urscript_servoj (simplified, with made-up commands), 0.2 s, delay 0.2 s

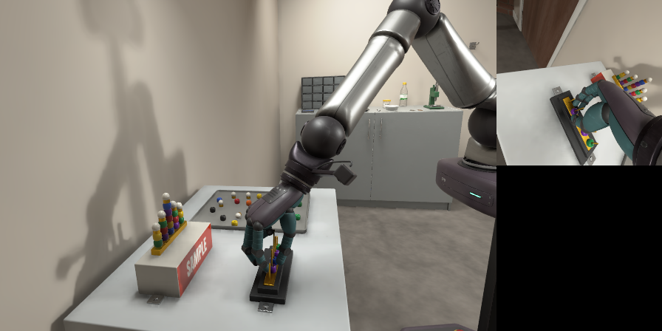R joints -9 46 20 86 -49 17 42, 638 244 47, 0 0 -100, 94 33 0, 16, tips 15 31 124, 24 62 125, 6 62 125, -10 43 56, -22 42 51. Torso joints 634. Base. Camera 691 768 365, -3 -96 -26, -100 5 -5
servoj([-0.1495, 0.7959, 0.3451, 1.5061, -0.8626, 0.3040, 0.7353])
rq_move(213)
set_thumb([0.015, 0.031, 0.124])
set_index([0.024, 0.062, 0.125])
set_middle([0.006, 0.062, 0.125])
set_ring([-0.010, 0.043, 0.056])
set_little([-0.022, 0.042, 0.051])
set_torso([0.634])
set_base([0.000, 0.000, 0.0000])

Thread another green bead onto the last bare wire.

servoj([0.0325, 0.6808, 0.5470, 1.5302, -0.7408, 0.4284, 0.5109])
rq_move(207)
set_thumb([0.015, 0.030, 0.124])
set_index([0.024, 0.063, 0.125])
set_middle([0.006, 0.064, 0.125])
set_ring([-0.010, 0.041, 0.062])
set_little([-0.021, 0.040, 0.056])
